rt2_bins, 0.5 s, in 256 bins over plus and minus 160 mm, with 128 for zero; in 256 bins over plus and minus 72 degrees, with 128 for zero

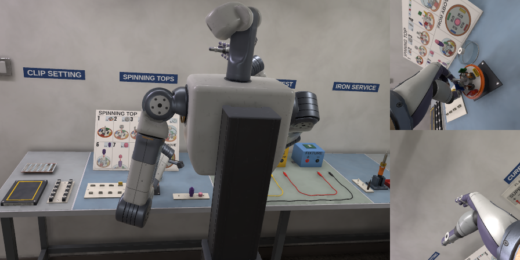R 570 -32 1430, 50 86 11, 86 -51 8, 96, tips 15 -12 123, 21 106 124, 4 106 125, -13 107 122, -28 104 102. L 420 276 866, 1 46 -89, -100 -6 -5, 6, tips 15 -31 124, 16 -61 126, 7 -44 71, -10 -41 64, -21 -39 57. Base. Camera -884 260 1594, 92 -14 -35, -13 -99 8

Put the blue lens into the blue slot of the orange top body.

0 128 128 128 128 128 128 0 128 128 128 128 128 128 128 128 128 128 128 128 128 128 128 128 128 124 128 128 128 247 128 128 128 128 128 128 128 128 128 128 128 128 128 128 128 128 128 128
